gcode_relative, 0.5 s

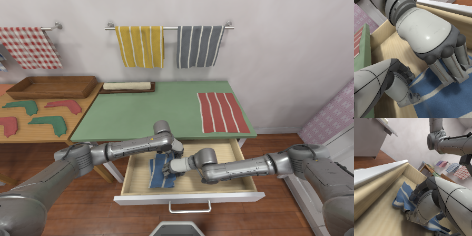R 404 29 714, 0 31 -95, -1 95 31, 30, tips 15 27 134, 25 74 135, 6 73 136, -12 73 131. L 513 30 713, 1 31 -95, 0 95 31, 29, tips 15 -28 134, 25 -73 135, 7 -73 135, -11 -74 131. Base. Head 0 46. Camera 136 0 1428, 70 0 -72, 0 -100 0

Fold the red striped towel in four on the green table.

T1 G91 G1 X0.7 Y-17.9 Z2.3 A0.0 B0.0 C0.0 S31.8
T1 M100 (thumb) 0.4 -0.8 -0.2
T1 M100 (middle) 0.0 1.1 -0.9
T1 M100 (ring) 0.1 1.3 0.3
T2 G91 G1 X-0.4 Y-16.7 Z3.0 A0.0 B0.5 C0.0 S32.0
T2 M100 (thumb) 0.4 1.5 -0.3
T2 M100 (index) 0.0 -0.9 0.0
T2 M100 (middle) 0.0 -2.0 0.1
T2 M100 (ring) 0.0 -2.2 -0.1
